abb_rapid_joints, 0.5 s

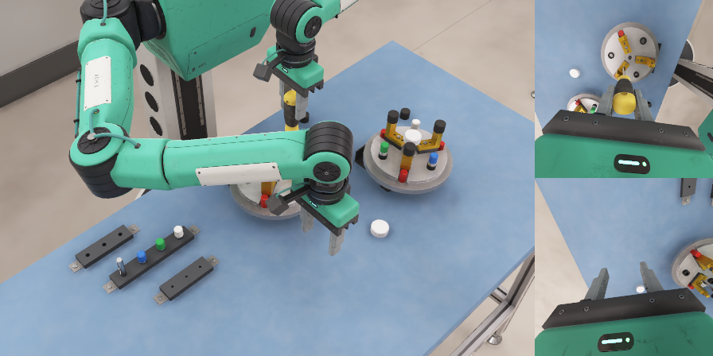R joints 91 35 -77 77 -92 103 -48, 695 -241 222, 0 0 -100, -100 0 0, 56. L joints 118 7 -98 99 -63 82 -4, 457 -88 267, 0 0 -100, -100 3 0, 33. Torso joints 623. Base. Camera 1135 -741 1116, -50 43 -75, 66 75 0
T_ROB_R: MoveAbsJ [91.4,35.2,-76.9,77.0,-92.2,103.5,-48.2], vmax, fine, tool0;
T_ROB_R: g_MoveTo 55.6;
T_ROB_L: MoveAbsJ [118.1,7.1,-97.8,99.3,-63.0,82.1,-3.6], vmax, fine, tool0;
T_ROB_L: g_MoveTo 32.5;
Set_torso [622.8];
Set_base [0.0,0.0,0.0];

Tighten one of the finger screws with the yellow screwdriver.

T_ROB_R: MoveAbsJ [91.5,35.2,-76.9,77.0,-92.2,103.5,-48.3], vmax, fine, tool0;
T_ROB_L: MoveAbsJ [110.3,7.6,-90.3,99.2,-69.6,89.1,-67.7], vmax, fine, tool0;
T_ROB_L: g_MoveTo 0.1;
Set_torso [621.9];
Set_base [0.1,-0.2,0.0];
